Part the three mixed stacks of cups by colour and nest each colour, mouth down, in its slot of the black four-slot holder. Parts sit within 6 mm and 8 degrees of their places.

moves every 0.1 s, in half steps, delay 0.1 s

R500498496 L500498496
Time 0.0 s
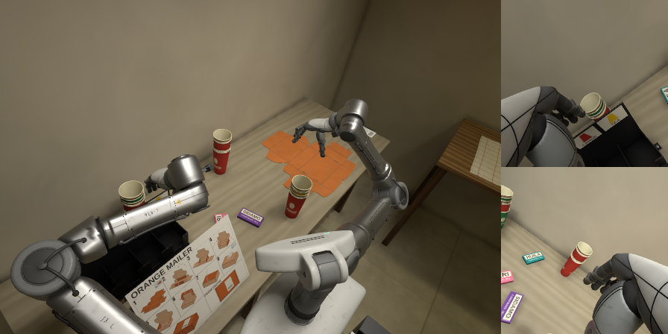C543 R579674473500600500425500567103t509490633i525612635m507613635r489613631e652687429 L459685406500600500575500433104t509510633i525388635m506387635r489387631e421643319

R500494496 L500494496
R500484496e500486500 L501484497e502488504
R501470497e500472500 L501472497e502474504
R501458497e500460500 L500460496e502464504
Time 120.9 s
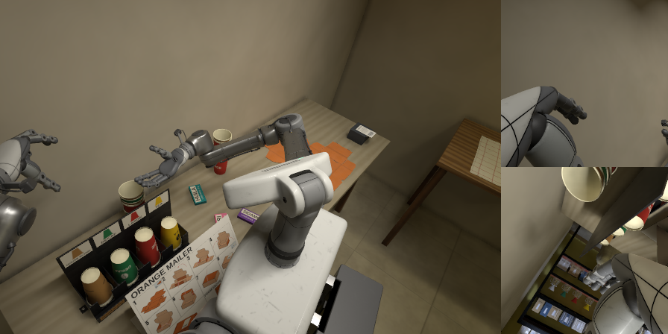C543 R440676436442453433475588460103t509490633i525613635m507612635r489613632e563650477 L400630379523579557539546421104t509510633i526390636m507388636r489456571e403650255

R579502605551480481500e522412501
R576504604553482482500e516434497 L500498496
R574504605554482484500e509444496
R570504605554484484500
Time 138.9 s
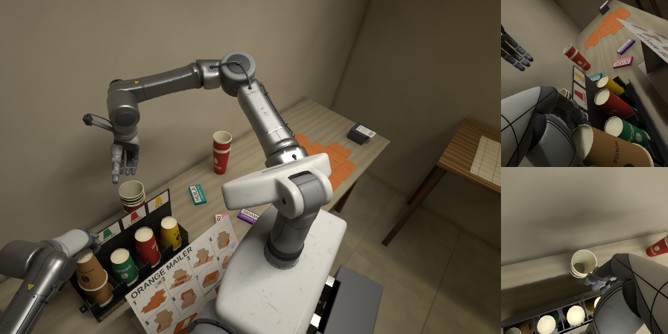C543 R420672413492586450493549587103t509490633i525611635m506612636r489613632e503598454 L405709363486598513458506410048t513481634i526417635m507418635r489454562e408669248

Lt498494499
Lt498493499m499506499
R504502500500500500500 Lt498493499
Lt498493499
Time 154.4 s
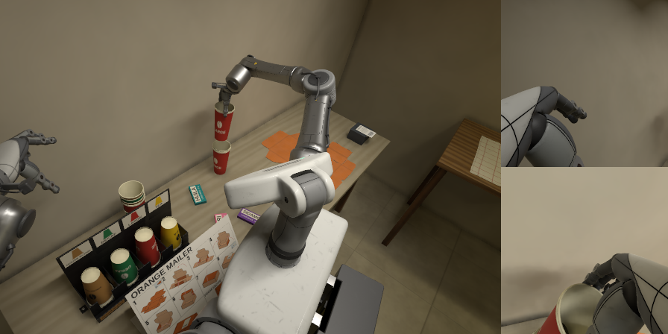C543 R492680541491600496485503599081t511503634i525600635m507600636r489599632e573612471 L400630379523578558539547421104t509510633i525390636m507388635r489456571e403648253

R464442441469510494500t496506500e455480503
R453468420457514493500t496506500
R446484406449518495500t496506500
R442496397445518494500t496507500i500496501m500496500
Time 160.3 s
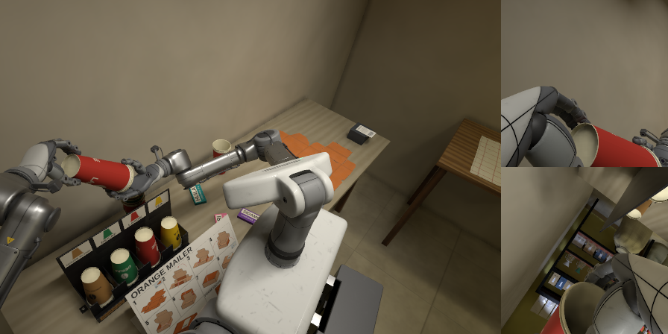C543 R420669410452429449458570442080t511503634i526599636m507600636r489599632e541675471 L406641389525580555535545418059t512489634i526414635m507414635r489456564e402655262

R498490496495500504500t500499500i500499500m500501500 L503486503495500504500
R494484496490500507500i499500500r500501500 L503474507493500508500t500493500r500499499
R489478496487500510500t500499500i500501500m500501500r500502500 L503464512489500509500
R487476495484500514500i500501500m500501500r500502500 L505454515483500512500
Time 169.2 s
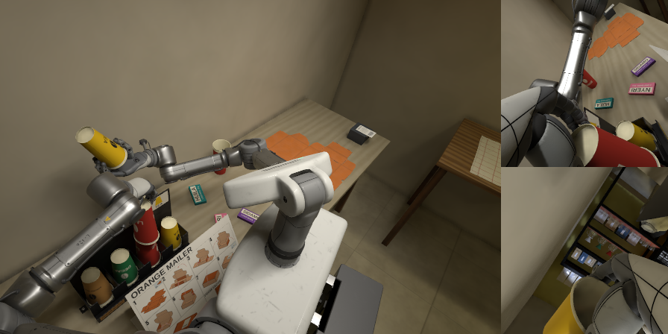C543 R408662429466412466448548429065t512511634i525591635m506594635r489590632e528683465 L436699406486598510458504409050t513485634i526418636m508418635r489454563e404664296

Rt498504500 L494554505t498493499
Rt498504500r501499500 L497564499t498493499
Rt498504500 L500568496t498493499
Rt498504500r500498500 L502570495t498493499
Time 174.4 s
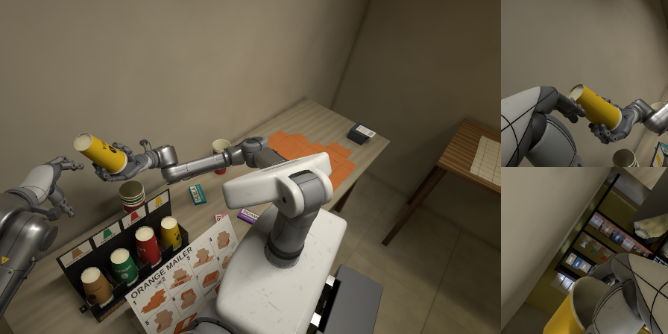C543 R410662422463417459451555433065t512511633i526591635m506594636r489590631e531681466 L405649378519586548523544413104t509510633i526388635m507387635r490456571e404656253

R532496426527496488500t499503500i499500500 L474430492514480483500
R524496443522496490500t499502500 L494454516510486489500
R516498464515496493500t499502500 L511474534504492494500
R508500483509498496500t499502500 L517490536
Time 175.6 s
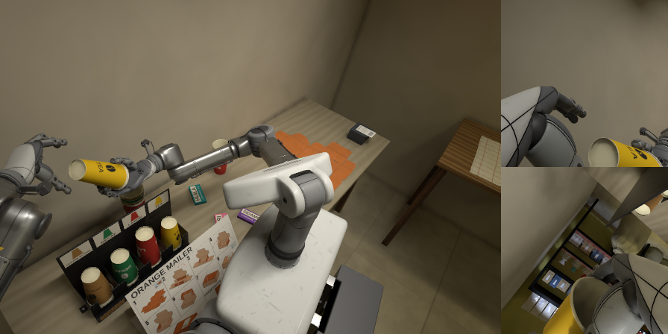C543 R416663406457430443459572444065t512511634i525591635m506594636r489590631e535671471 L403636383523578558540547421099t509506634i526392636m507390635r490456571e403654257

Rt498504500i500499500r500499500 L519524518t502490500i500510500m500510500
Rt498503500 L522532523t502490500i500510500m500510500
Rt499502500i500501500 L522532525t502490500i500510500m500511500
Rt499502500 L520530524t502490500i500510500m500511500
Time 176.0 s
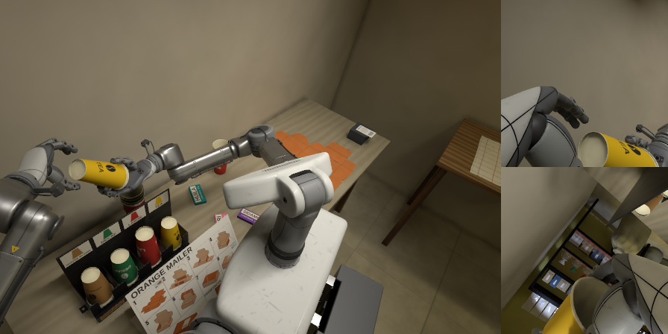C543 R416663406457430443459571444065t512511634i525591635m506594636r489590632e535671471 L407642388523578558540547421072t512493634i526406636m507403635r490456571e403659261

Rt499502500r500500499 L515524518t502490500i500510500m500511500
Rt499502500i500499500 L512516512t502491500i500510500m500510500
Rt499503500r500498500 L509508505t500497500i500505500m500505500
Rt498504500 Lt499500500i500500499m500501500
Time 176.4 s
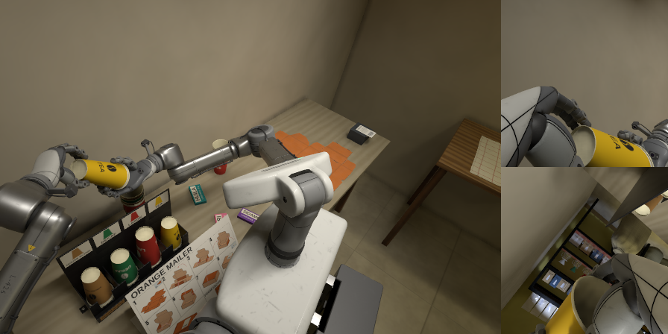C543 R416663406457430443459571444065t512511634i525592635m506594636r489590631e535671471 L409646391523578558540547421054t513485634i526416636m507413635r490456571e403662264

Rt498504500i499498500 Lt500495500i499501500m500501500r500500499
Rt498504500r500498500 Lt500493500i499502500m500502500r500500497
Rt498504500 Lt500492499i500504500m500504499
Rt498505500i500498500r500498500 Lt500493499i500505499m500505499r500500497
Rt498505500 Lt500493499r500500497
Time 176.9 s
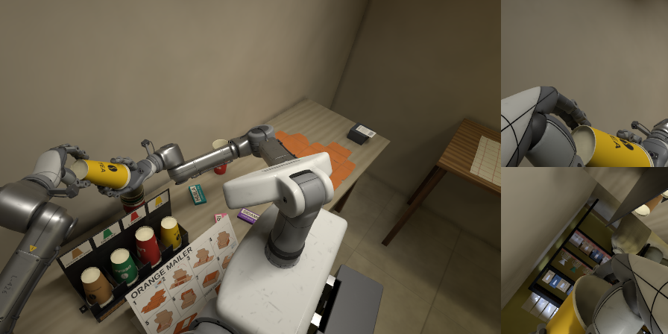C543 R416663406457430443459571444065t512511634i525591635m506594636r489589631e535671471 L409646391523578558540547421052t513484634i526417635m507414635r490456567e403662264

Rt498505500 Lt500493500r500500497
Rt498505499 Lt500492499r500500497
Rt498505499
Rt498504500 Lt500493499r500499498
Rt498503500r500499500
Rt499503500i500499500 Lt500493499r500499499
Rt499503500 Lt500493499r499499499
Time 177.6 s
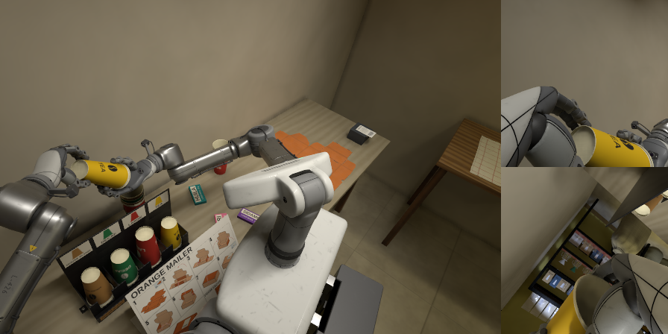C543 R416663406457430443459571444065t512511634i525592635m506594636r489589631e535671471 L409646391523578558540547421051t513483634i526417635m507415635r489455562e403662264

Rt499503500 Lt500493499
Rt499503500 Lt500494499
Rt499503500 Lt500494500
Rt499503500r500499500 Lt500494500
Rt499502500i500499500 Lt500493499
R501496497t500501500i500499500m500499500r501500500 L501496497t500493499i500503500
R500494496t500499500i500501500m500501500r500501500 Lt499494499
Lt499494499
Rt500499500i500502500m500502500r500502500 L503498497t499494500
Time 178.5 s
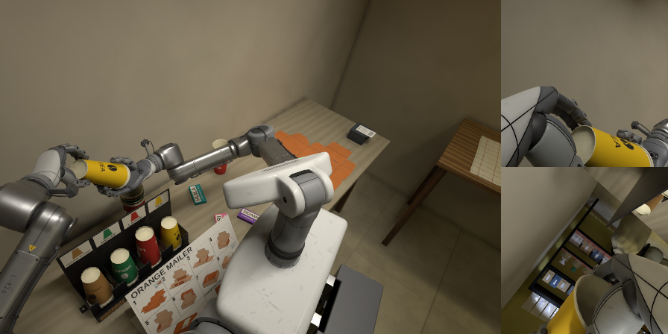C543 R416662406457430443459571444067t512510634i525593635m506594636r489589631e534671471 L409646391523578558540547421051t513483634i526417635m507415635r489455562e403662264

Rt500499500m500502500r500502500 Lt499494500
Rt499495500i500505500m500505500r500505500 Lt499493500i499504500m500504500
Rt498490500i500509500m500508500r500511500 Lt499492499
Rt498487500i499512500m500510500r500513500 L500496496t499492499
R504502500t498489500i499510500m500510500r500512500 L496488491t499492499
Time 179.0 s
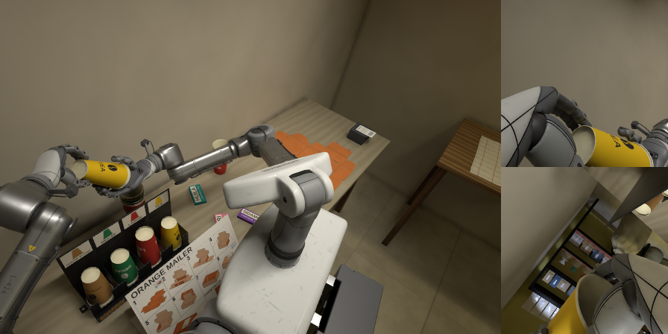C543 R416662406457430443458571444088t510499634i525604635m506604636r489601632e534671471 L409646391523578558540547421050t513483634i526417636m507415636r489455562e403662264

R506506504t499492500i500507500m500509500r500510500 L493480484t499493499m500504499
R510510507t499495500i500504500r500508500 L487470475t499493499
R514512516502498499500i500502500 L488466473t499493499
R520512528506496495500i500501500 L496472477497504503500t499493499m500503499
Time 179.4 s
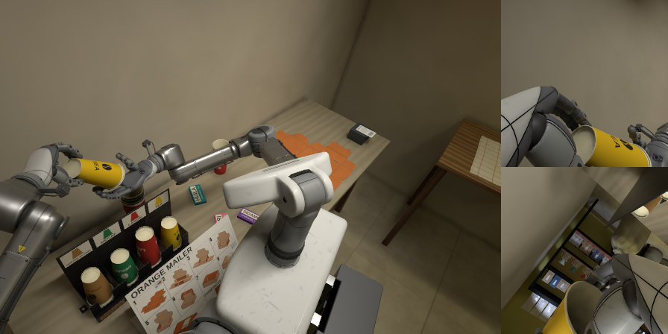C543 R417664407457430443459572444103t509490633i525612635m506612636r489612632e535672471 L407641388523578558540547421050t513483634i526418636m507416635r489455562e403659261

R529512548516494491500 L516490491493510510500t499493499
R542512573526492484500e528406527 L541512512490516516500t499493499
R556510593536488482500e534382526 L563538533486522522500t499493499
R571506606542486481500e540384519 L583554548483528525500t499493499
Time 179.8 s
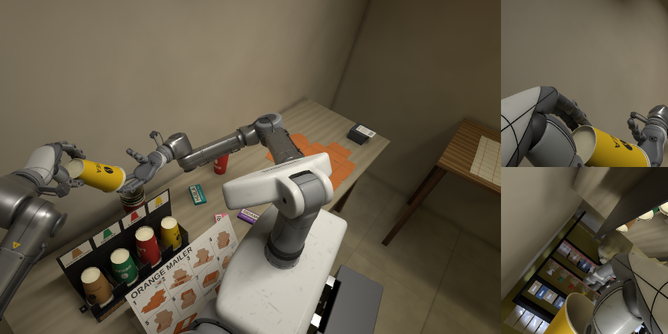C543 R425668421454446430470584455103t509490633i525612635m506613636r489613632e543654476 L413643388520584550526545414049t513482634i526418636m507416635r489455562e401654263

R578506609545486484500e543398511 L594566556480530529500t499493499
R583504609549486487500 L596568557480530529500t499493499
R584502607550486488500 L597568554480530529500t499493499
R585504604552486489500 L597568554480530529500t498493499
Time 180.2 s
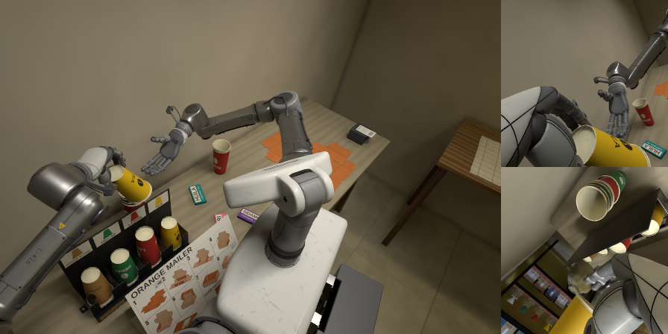C543 R440671441456473414482596479103t509490633i525612635m506613636r489613632e551638478 L430656398512593536502536407049t513482634i526418636m507416635r489455562e400654276

R582504603552488489500 L597568554480530529500t498493499
R578504603553488491500e525452493 L595570553480532529500t498493499
R575504602553488491500e521458493 L591572551482530528500t498493499
R571504604553490491500e521466493 L582574549483526525500t498493499
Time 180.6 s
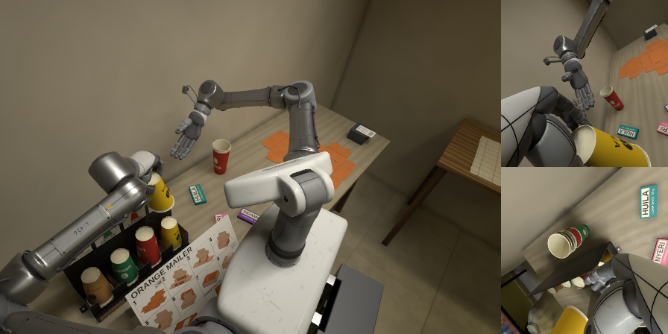C543 R459674465463513408490598518103t509490633i525612635m506613636r489613632e562625476 L451674411495598519471517406049t513482634i526418636m507416635r489455562e403652304

R567506604555490490500e515472493 L563578542486522522500t498493499
R563506605555490490500e508474494 L539586533491516515500t498494499
R556506604554490488500 L515592524495510509500t498494499
R550508605556490488500 L493598519t498494499
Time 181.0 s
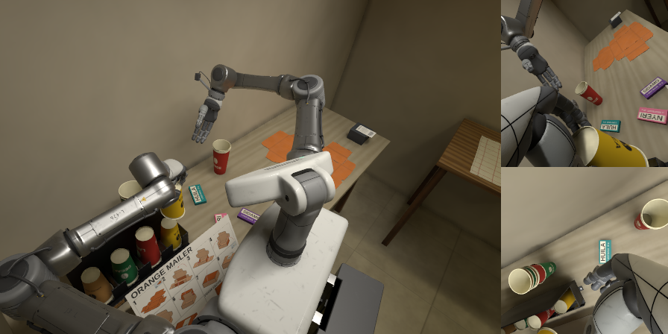C543 R473677488471549418495585552103t509490633i525612635m506613636r489613632e567619474 L460692419485598512458505409049t513482634i526418636m507416635r489455562e408657317

R545510607556490488500 L482598515t498494499
R542510611557490489500 L481590511t498494500
R542512611557490489500 L484570507t497494500
R540512612557488489500 L491546504t497494499e508526498
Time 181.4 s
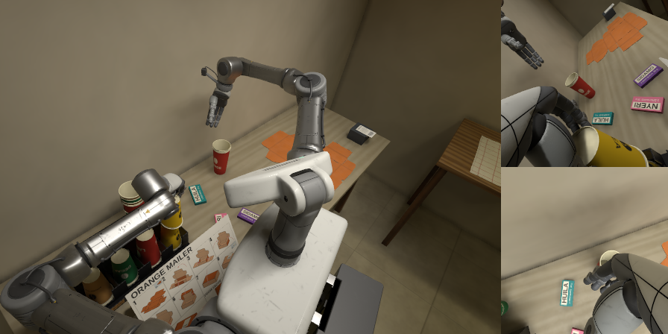C543 R481681509480576438496563578103t509490633i525612635m506613636r489613632e567617474 L457709422485598512458505409049t513482634i525418636m507416635r489455562e411667316

R536516609555488490500 L496526502t498492499i500504500m500504500e504512500
R532520604553488491500 Lt497492499
R528532590549488493500 Lt497492499
R523550569542488496500 Lt497492499i500504499
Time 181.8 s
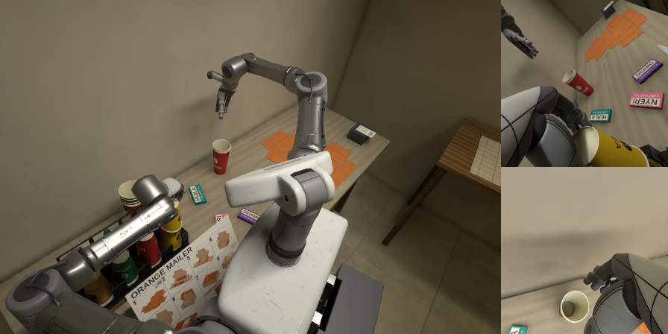C543 R490687536491596472492527596103t509490633i525612635m506613636r489613632e567617474 L456714423485598513458505409048t513482634i526418636m507416636r489455562e412670316

R515572544533490500500 Lt497493499
R508592518524494500500e487522506 Lt497493499
R502604504518496501500e477528508 Lt497492499
R496608495514496502500e471532509 Lt497492499
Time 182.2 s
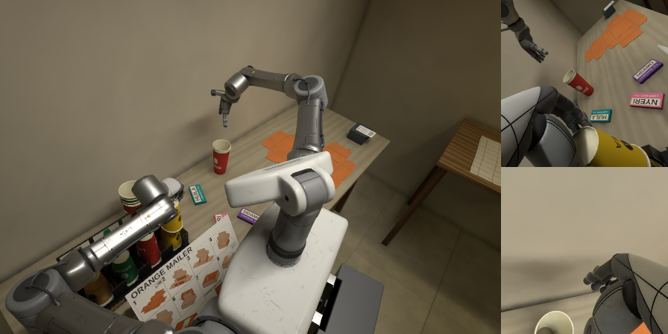C543 R493703543493599488487511599103t509490633i525612635m506613636r489613632e568620474 L456714423485598513458505409048t513482634i526419635m507417636r489455562e412671316

R497606493512496503500e472542511 Lt497492499
R499594494512496503500e471538509 Lt497492499
R501574493510496502500 Lt497492499
R499548494507498501500 Lt497492499
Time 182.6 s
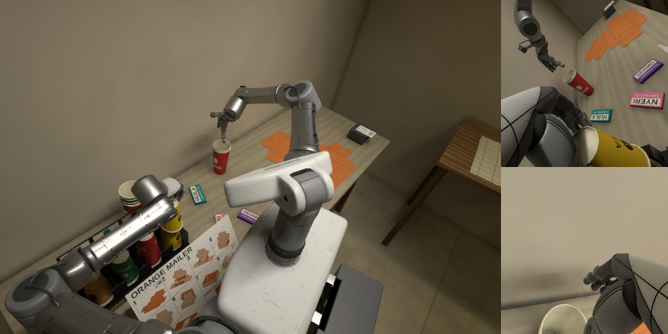C543 R492726543491600496484502599103t509490633i525612635m506613636r489613632e562628476 L456714423485598513458505409048t513482634i526419635m507417636r489455562e412670316

R502526495 Lt497492499
R500510496 Lt497492499
R500500496 Lt497492499
Lt497492499
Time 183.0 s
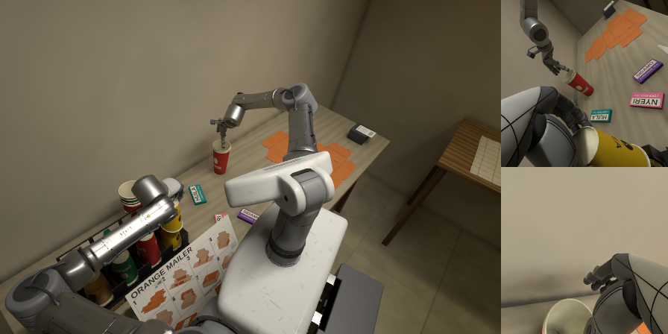C543 R492730543491600498484501599103t509490633i525612635m506613636r489613632e560630477 L456714423485598513458505409048t513482634i526419635m507417636r489455562e412670316

Lt497492499
Lt497492499
Lt497492499
R500494496 L500498496t497492499
Lt497492499
Lt497492499
Lt497492499
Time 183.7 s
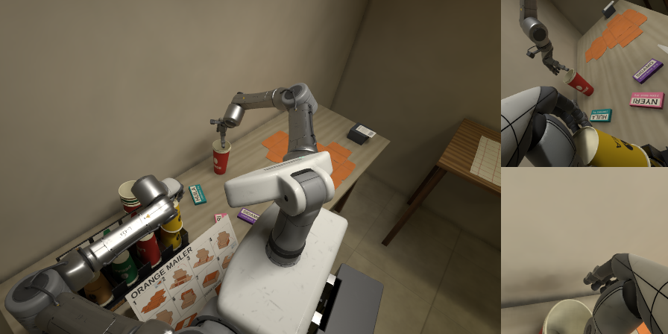C543 R492729543491600498484501599103t509490633i525612635m506613636r489613632e560630477 L456714423485598513458505409048t513482634i526419635m507417636r489455562e412670315

Lt497493499
L501498497t497493499
R502504495 L496500502499500498500t497493499
R502514495502500499500 L490504507497500497500t497493499
R503524497 L482510513496500495500t497492499
R503530497 L477518517496500495500t497492499
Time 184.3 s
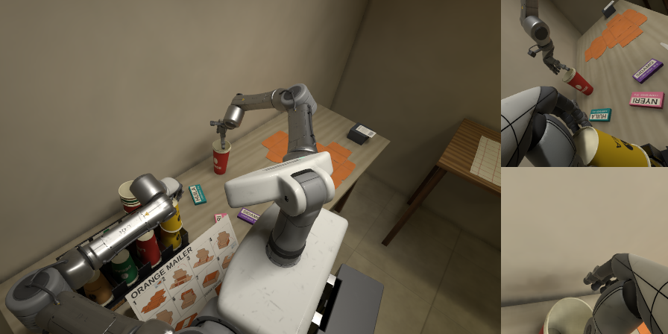C543 R492732543492600498484500599103t509490633i525612635m506613636r489613632e559631477 L454715425487599511458504409048t513482634i526419635m507417636r489455562e412669317

R503532497 L482534513t497493499
R500530496 L491550504499500498500t497493499
R502522495 L497562499t497493499
R500512496 L501564497500500500500t497493499
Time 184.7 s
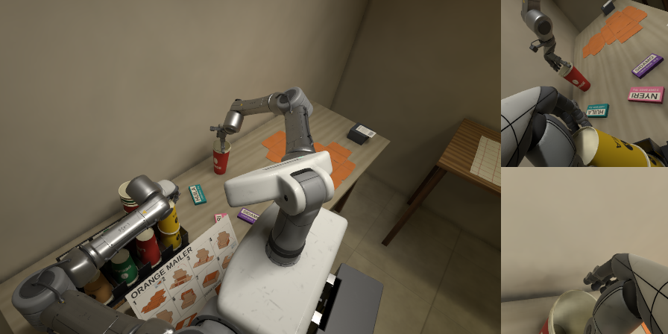C543 R492739543492600498484500599103t509490633i525612635m506613636r489613632e557635477 L451725427489599509458504409048t513482634i526419635m507417636r489455562e414674317

R500506496 L502568495t497492499
L501568497t497492499
L501568497t497493499
L501566497t497492499m500504499
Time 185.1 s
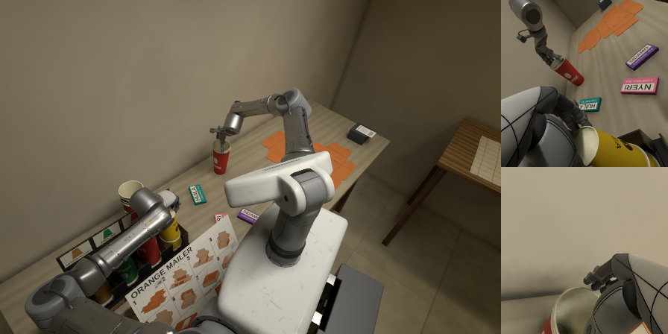C543 R492740543492600498484500599103t509490633i525612635m506613636r489613632e556636477 L451738427489599508458503409049t513483634i526418635m507416636r489455562e416680317

L500552496t497491499
L500538496t497490499
L500526496t498490499
L501516497t498489499
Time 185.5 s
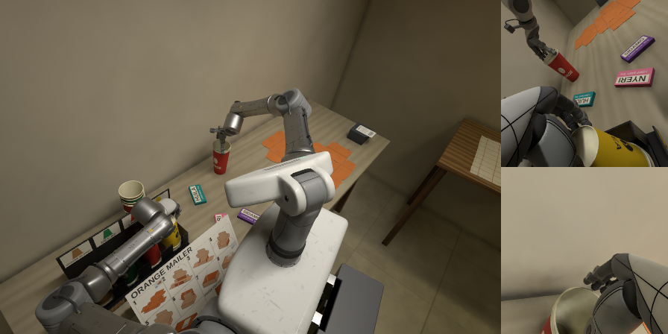C543 R492740543492600499484500599103t509490633i525612635m506613636r489613632e556636477 L451748427489599509458503409053t513485634i527417635m507415636r489455562e420688316

L501508497t498489499
Lt498489499
Lt498488499
Lt498488499
Rt500501501i500498501m500499500r500499500 Lt499490499i499504500m500504499
Rt501504501i500494501m500495500r500495500 L501498497t499496500i500502500m500502500
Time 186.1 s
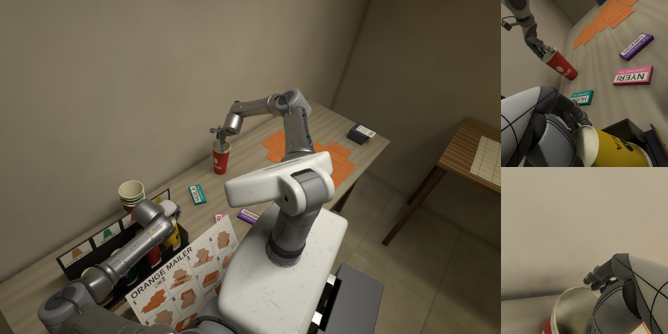C543 R492740543492600498484500599103t509490633i525612635m506613636r489613632e556636477 L451750427489599509458503409054t512486634i527417636m507415636r489455562e421688316

R502498495t501507501i500491501m500492500r500492500 L501500497t500501500i500500499m500499500
Rt501509500i500492499m500490499r500491500 Li500499500
Rt502509500m500490500r500491500 L501498497t500501500m500499500
R500498496t499500500i500508498m500502500r500500499 L501494497i500499500m500499500
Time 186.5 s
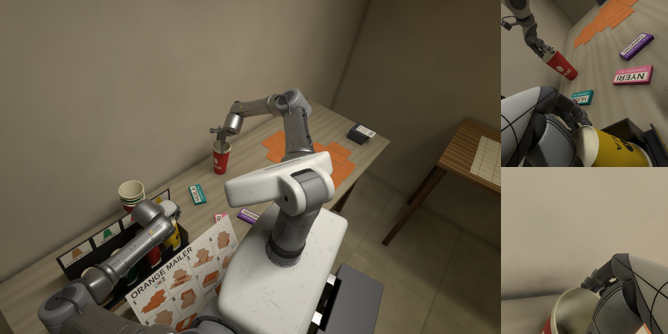C543 R492740543492600498484500599089t510497634i525602638m506604635r489605632e556636477 L451750427489599509458503409057t512488634i527416635m507413636r489455562e421688316

Rt499503501i500506500m500503500r500503500 L501490497t500502500i500498500m500497500
Rt499503501i500504500 L501474497t499506500i500493500m500494500r500501502
Rt500507501i500496501m500497500r500499500 L503452497t499508499i499489500m500491499r500501505e485470507
Rt500505500r500497500 L504434494i499490500r500501506e481460506
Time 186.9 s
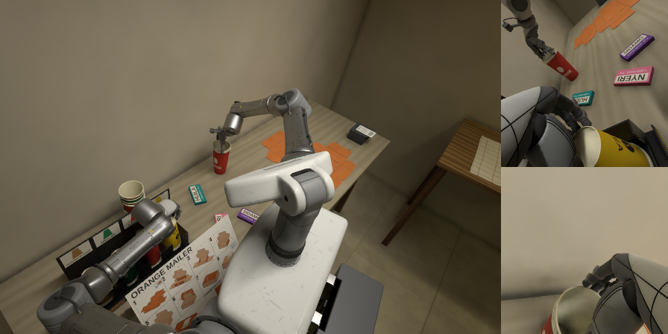C543 R492741543492600498484500599090t510501635i525608636m506605635r489605631e556636477 L451746427489599509458504409067t511492635i527410636m507408636r489455563e419685316

Rt500504500r500497500 L508428490t500502500r501501506e480460505
Rt499503500i500499500m500496500 L510436489i499498500e484466503
Rt499504500 L510450489t500499500r500500503
Rt499504500 L507470492
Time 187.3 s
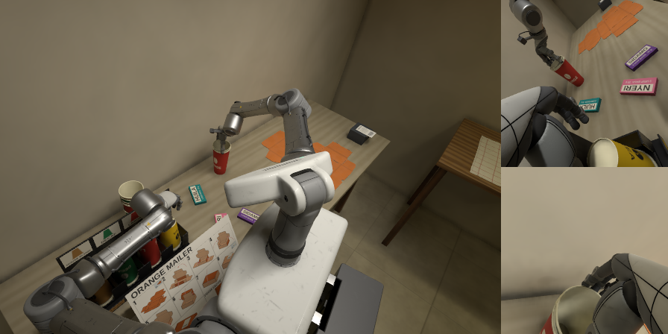C543 R492741543492600498484500599087t511502634i525604637m506605635r489602631e556636477 L452734426489599509458504409077t511496634i526402636m507403635r489456570e416680316

R500494496t499504500r500499500 Lr500500501
R500486496t499504500
R502474495t499504500m500496500
R502456495t499504500i500498500r500498500
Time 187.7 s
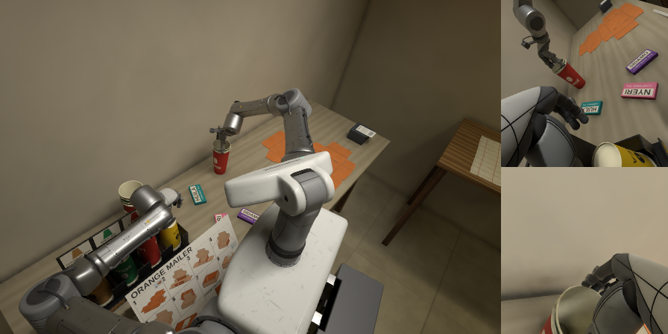C543 R492739543492600498484500599085t511503634i525605637m506603635r489601631e557634477 L453731425489599509458503409077t511495634i525402636m507403635r489456571e415678316

R500440496t499504500
R502442495t499505500m500497500r500498500
R500454496t499505500i500498500
R501474497t499505500m500496500r500498500
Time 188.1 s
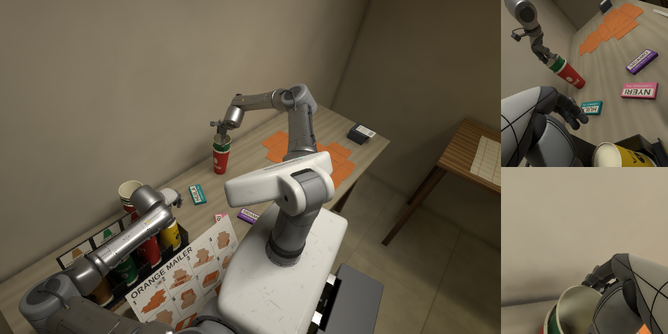C543 R492729542492600499484500599083t511504634i525603637m506602635r489600631e561629477 L453731425489599509458503409077t511495634i525402636m507403635r489456571e415678316

Rt499505500i500498500
R501496497t499505500i500498500r500498500
Rt499506500
Rt499506500i500498500m500496500 L503496497t500502500i500499500m500498500
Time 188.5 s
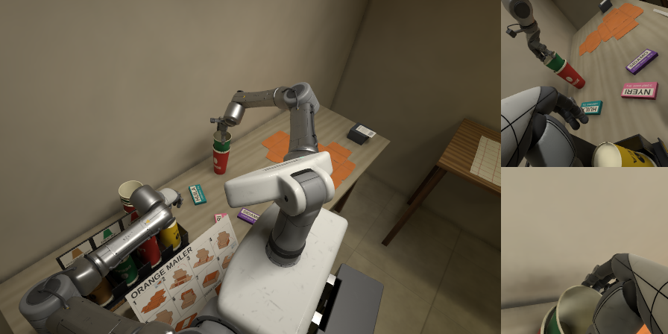C543 R492727543492600498484500599081t511504634i525602636m506601635r489599631e562629476 L453731425489599509458503409077t511495634i525402636m507403635r489456571e415678316

R502484495t499506500 L504486494t499505500i500495500m500495500
R502468495t498506500i500498500 L506470493t499508500i500492500m500492500
R500442496t498506500i500498500m500496500 L509444491t498510500i500490500m500490500
R500418496t498506500i500498500 L512418488500498500500t499509499m500490500
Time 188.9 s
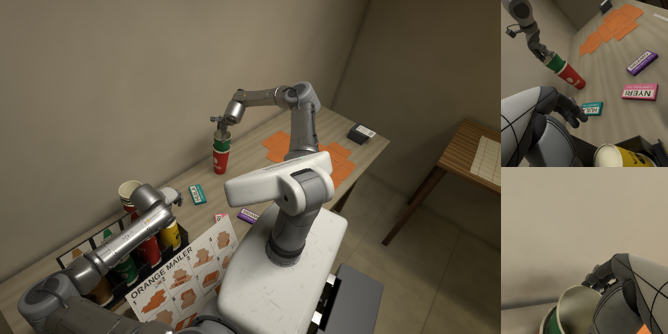C543 R492723543492600499484500599079t511505634i525601636m506600635r489598631e564626476 L454727425489599509458503409091t510503634i526395636m507396635r489456571e414675316

R502392495t498506500 L509398481501494497500i500495499
R502376495t498506500i500498500m500496500e527460488 L501386473505492496500
R500374491498500501500t498506500r500498500e521462488 L482386466509484491500t500501500
R493380485496502500500t498506500e511468491 L467392460514474487500
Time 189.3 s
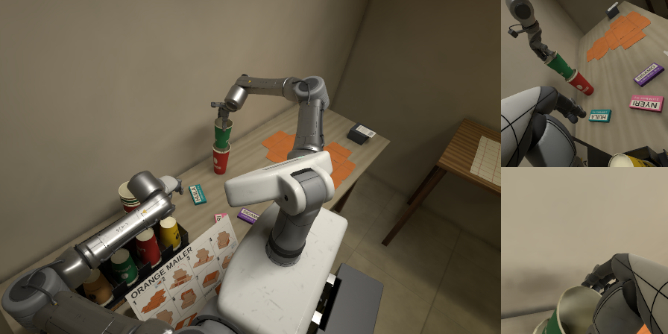C543 R492700543491600499484500599078t511505634i525600636m506599635r489598631e571617473 L455705421491599511462507408104t509510633i526388635m507388635r489456571e409665312

R484400470486504498500t498507500m501496500 L451398454517466484500
R471422452474508496500t498507500 L441402452520464480500
R460450431462512493500t497507500i500498500 L436406450521464479500
R449472411453516493500t497506500m500496500 L434404447521466479500
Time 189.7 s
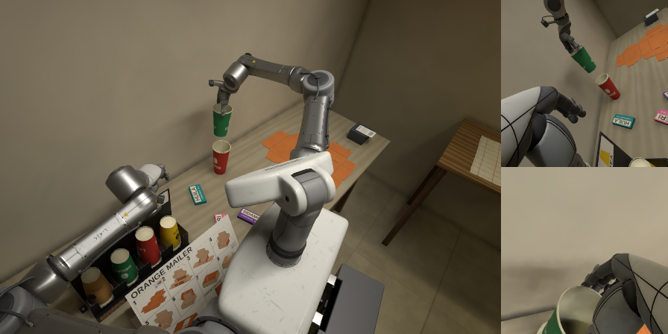C543 R488681535492599486488513598077t511506634i525599636m507599635r489597631e569613472 L444684413499597522487522403104t509510633i526388635m507388635r489456571e404664297

R444488400445518494500t497506500 L430406444521468479500
R443492394443518495500t497507500 L427406441521472479500
R445494393442518498500t497507500m500496500e431510507 L425410437520476477500
R445494393443520500500t497506500r500498500 L422410435520480477500e495476412
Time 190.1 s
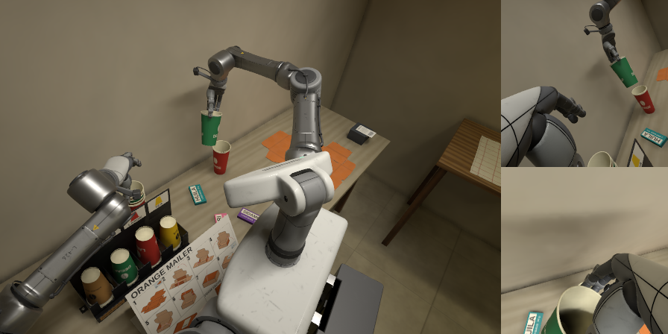C543 R476678514491587451501549587075t511507634i525599636m507598635r489597631e557614474 L429664402507592538512537408104t509510633i526388635m507388635r489456571e402662280

R445494393442520502500t497506500 L418410432520484476500
R445496393443520504500t496506500 L416410433520486476500
R447500392442520507500t496506500 L423418438518488476500
R446500391442520509500t496506500i500498500 L434430447515488480500
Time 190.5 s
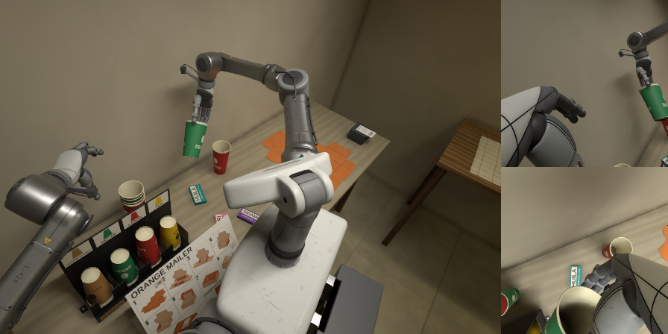C543 R464676491480560423510580560075t511507634i525599636m507598635r489596631e551619475 L412646390518584551530545416104t509510633i526388635m507388635r489456571e402656262

R446500391443518511500t496506499 L454448462509490485500
R446500391442520513500t496506499 L473468475505494491500
R448502390443520515500t496506499m500496499e494544507 L490482487503496497500
R447502388444520517500t496507500i500498500m500495500e502546505 L498494495502498499500
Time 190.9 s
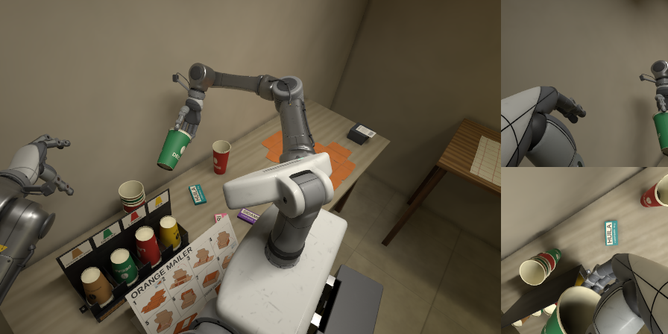C543 R451674468466523409507597522074t512508634i525598636m507598635r489596631e550627477 L404636383523579557539547421104t509510633i526388635m507388635r489456571e403653257

R446502386445520519500t497506500r501499500e502552505
R445504384446522520500t497504500i500499500e495564504
R444502383446522522500t498503500i500501500m500497500e495572504
R446502382447522524500t498503500r500499500e487590501
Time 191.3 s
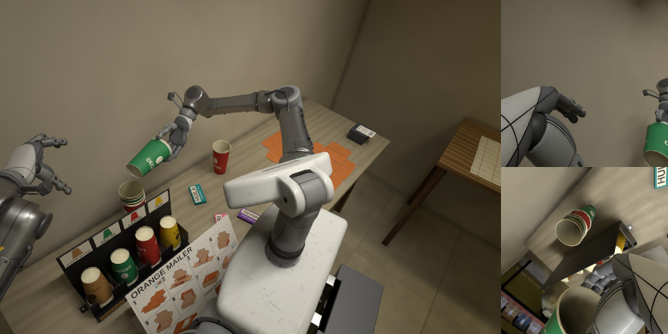C543 R441672448455488412496599489073t512507634i525597636m507597635r489596631e551635477 L403636383523578558540547421104t509510633i526388635m507388635r489456571e403653257

R446502382448520526500t498503500e482608495
R444504383449520528500t498506500i500498500e469632485
R448504390454520525500t498507500m499496500
R454502404460518523500t498507500
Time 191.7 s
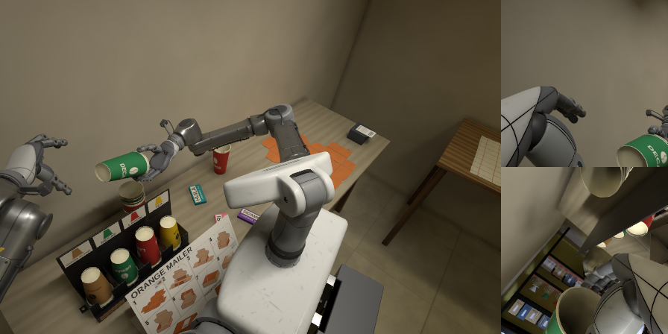C543 R427670422451445432471584453073t511507634i525597636m507597635r489595631e546662475 L403636383522578558540547421104t509510633i526388635m507388635r489456571e403653257

R468502431470514516500t497506500
R482502456480510509500t497505500 L503498497
R494502477491506504500t498504500
R499502489t498504500m501497500
